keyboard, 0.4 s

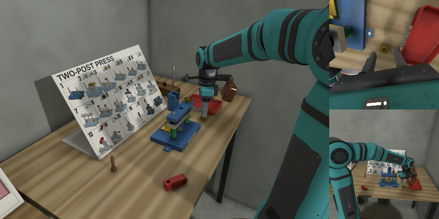R 166 485 815, 0 100 0, 7 0 100, 46. Camera 530, 1 51 86, 100 -1 0

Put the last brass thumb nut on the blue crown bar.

> f17
